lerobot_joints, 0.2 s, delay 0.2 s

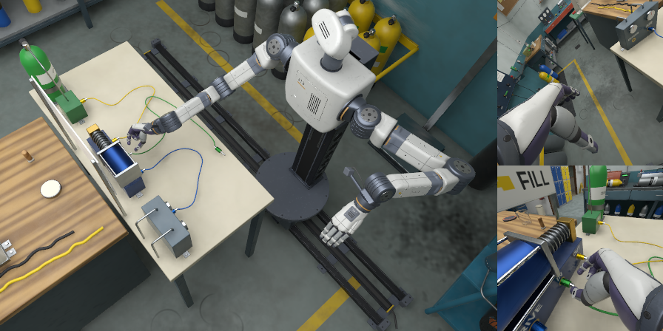R joints 33 25 -17 81 -10 -74 108, 710 -396 96, 64 8 -76, 13 -99 0, 16, tips 15 25 124, 15 69 125, 7 44 74, -10 41 66, -21 39 60. L joints 81 103 -61 128 87 -72 28, 400 419 318, 0 0 -100, -100 0 0, 96, tips 15 12 123, 21 -106 124, 4 -106 125, -13 -107 122, -28 -104 102. Torso joints 759. Base. Camera 965 511 1567, -34 -32 -88, -76 65 6
{"right_j1.pos": 32.8, "right_j2.pos": 25.4, "right_j3.pos": -17.5, "right_j4.pos": 81.2, "right_j5.pos": -9.9, "right_j6.pos": -74.5, "right_j7.pos": 108.4, "right_grip.pos": 17, "right_thumb_x.pos": 15.0, "right_thumb_y.pos": 25.3, "right_thumb_z.pos": 124.0, "right_index_x.pos": 15.4, "right_index_y.pos": 68.6, "right_index_z.pos": 125.3, "right_middle_x.pos": 6.5, "right_middle_y.pos": 43.7, "right_middle_z.pos": 73.9, "right_ring_x.pos": -9.8, "right_ring_y.pos": 40.6, "right_ring_z.pos": 65.9, "right_little_x.pos": -21.4, "right_little_y.pos": 39.1, "right_little_z.pos": 59.6, "left_j1.pos": 81.5, "left_j2.pos": 102.8, "left_j3.pos": -61.5, "left_j4.pos": 128.1, "left_j5.pos": 87.3, "left_j6.pos": -71.6, "left_j7.pos": 28.3, "left_grip.pos": 100, "left_thumb_x.pos": 15.0, "left_thumb_y.pos": 12.0, "left_thumb_z.pos": 123.1, "left_index_x.pos": 21.1, "left_index_y.pos": -105.7, "left_index_z.pos": 124.2, "left_middle_x.pos": 4.0, "left_middle_y.pos": -106.2, "left_middle_z.pos": 125.3, "left_ring_x.pos": -12.5, "left_ring_y.pos": -106.9, "left_ring_z.pos": 121.5, "left_little_x.pos": -28.1, "left_little_y.pos": -104.4, "left_little_z.pos": 102.2, "t1.pos": 759.1, "forward.pos": 0.0, "left.pos": 0.0, "turn_left.pos": 0.0}

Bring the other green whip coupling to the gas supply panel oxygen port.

{"right_j1.pos": 32.6, "right_j2.pos": 25.9, "right_j3.pos": -17.2, "right_j4.pos": 82.0, "right_j5.pos": -9.1, "right_j6.pos": -74.3, "right_j7.pos": 107.5, "right_grip.pos": 17, "right_thumb_x.pos": 15.1, "right_thumb_y.pos": 25.1, "right_thumb_z.pos": 124.1, "right_index_x.pos": 15.3, "right_index_y.pos": 68.7, "right_index_z.pos": 125.3, "right_middle_x.pos": 6.5, "right_middle_y.pos": 43.7, "right_middle_z.pos": 73.7, "right_ring_x.pos": -9.8, "right_ring_y.pos": 40.7, "right_ring_z.pos": 65.6, "right_little_x.pos": -20.9, "right_little_y.pos": 39.2, "right_little_z.pos": 59.0, "left_j1.pos": 81.5, "left_j2.pos": 102.8, "left_j3.pos": -61.5, "left_j4.pos": 128.2, "left_j5.pos": 87.2, "left_j6.pos": -71.7, "left_j7.pos": 28.3, "left_grip.pos": 100, "left_thumb_x.pos": 15.0, "left_thumb_y.pos": 12.0, "left_thumb_z.pos": 123.1, "left_index_x.pos": 21.1, "left_index_y.pos": -105.6, "left_index_z.pos": 124.2, "left_middle_x.pos": 4.0, "left_middle_y.pos": -106.2, "left_middle_z.pos": 125.3, "left_ring_x.pos": -12.6, "left_ring_y.pos": -106.9, "left_ring_z.pos": 121.5, "left_little_x.pos": -28.2, "left_little_y.pos": -104.4, "left_little_z.pos": 102.2, "t1.pos": 759.1, "forward.pos": 0.0, "left.pos": 0.0, "turn_left.pos": 0.0}
